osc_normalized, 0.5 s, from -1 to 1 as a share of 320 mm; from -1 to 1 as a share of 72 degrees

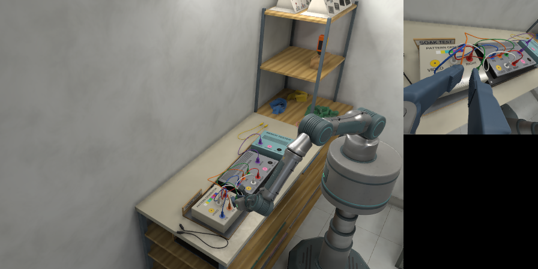R 563 366 163, 51 -63 -58, -76 -65 3, 16. Base. Camera 348 1556 1325, 26 -79 -55, -95 -30 -2

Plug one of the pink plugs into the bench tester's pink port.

[0.010, -0.003, 0.154, 0.327, 0.286, -0.010, 0.64, 0.000, 0.000, 0.000]
